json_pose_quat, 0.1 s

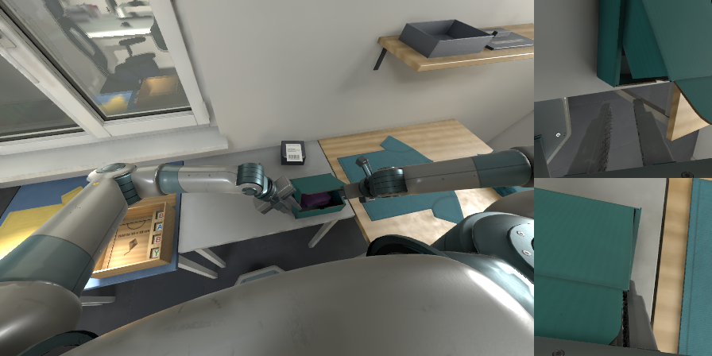R 382 -414 107, 38 -5 -92, -5 -100 3, 3. L 356 -186 139, -11 -54 -83, 16 -84 52, 27. Base. Head -15 56. Camera 123 -21 747, 54 -14 -83, -26 -97 0
{"right": {"position": [0.382, -0.414, 0.107], "rotation": [0.020, 0.980, -0.023, 0.196], "gripper": 0.003}, "left": {"position": [0.356, -0.186, 0.139], "rotation": [0.278, 0.955, 0.062, -0.078], "gripper": 0.027}, "base": [0.000, 0.000, 0.000], "head": [-0.264, 0.978]}

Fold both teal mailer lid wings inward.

{"right": {"position": [0.382, -0.415, 0.104], "rotation": [0.023, 0.981, -0.023, 0.189], "gripper": 0.006}, "left": {"position": [0.357, -0.187, 0.153], "rotation": [0.401, 0.887, 0.134, -0.184], "gripper": 0.031}}
